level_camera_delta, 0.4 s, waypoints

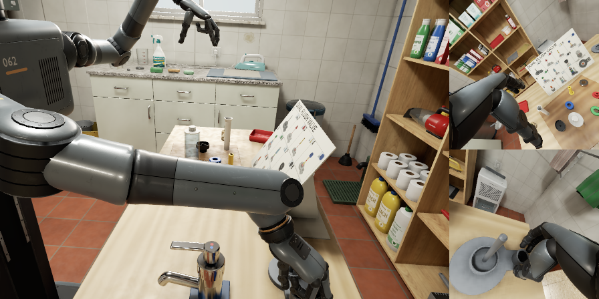R 171 480 391, -1 100 1, 83 1 -55, 39, tips 17 19 124, 26 75 125, 6 75 125, -13 40 66. L -88 80 1062, 0 100 0, -100 0 8, 96, tips 17 13 122, 29 -106 123, 6 -107 125, -13 -40 67. Base. Camera 520, 2 42 91, 100 -5 0

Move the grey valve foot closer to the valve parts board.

R500504500499500499490t500506500i500494500m500494500r500500501 L500500500t500500500r500500500 B500500500
